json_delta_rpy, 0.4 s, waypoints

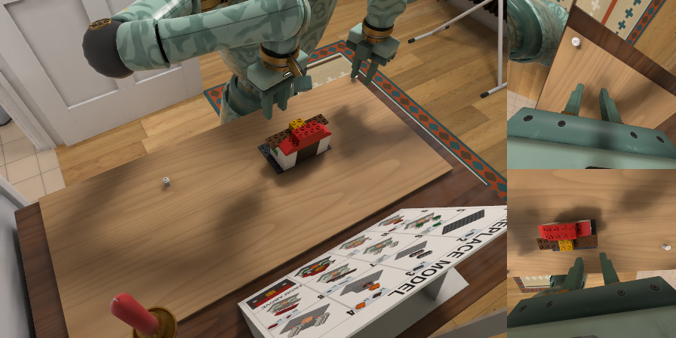R 448 -240 956, 0 0 -100, 17 -99 0, 30. L 394 61 879, 1 -1 -100, 96 29 1, 30. Base. Camera 872 -528 1470, -50 28 -82, 48 87 0

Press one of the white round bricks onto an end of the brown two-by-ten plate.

{"right": {"position": {"x": -19.2, "y": -111.4, "z": -34.1}, "rotation": {"roll": -0.1, "pitch": -0.1, "yaw": 19.8}}, "left": {"position": {"x": -65.8, "y": 51.2, "z": -33.0}, "rotation": {"roll": -0.3, "pitch": 0.3, "yaw": 13.1}}, "base": {"forward": 0.0, "left": 0.1, "turn_left": 0.0}}
